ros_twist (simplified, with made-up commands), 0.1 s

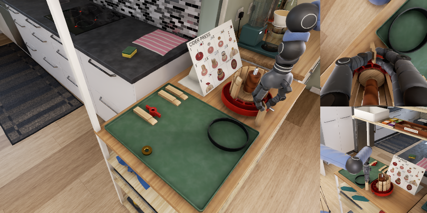R 596 -417 133, 0 0 -100, 53 85 0, 5, tips 0 -14 176, 15 13 178, -15 13 178. Base. Camera 295 295 736, 61 -38 -69, -53 -85 -1

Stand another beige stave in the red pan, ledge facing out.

twist: {linear: {x: -0.004, y: -0.001, z: 0.056}, angular: {x: 0.01, y: 0.00, z: -0.09}}
gripper: {position: 0.000}
thumb: {thumb_x: 0.000, thumb_y: 0.000, thumb_z: 0.000}
index: {index_x: 0.000, index_y: 0.000, index_z: 0.000}
middle: {middle_x: 0.000, middle_y: 0.000, middle_z: 0.000}
cmd_vel: {linear: {x: 0.000, y: 0.000}, angular: {z: 0.00}}
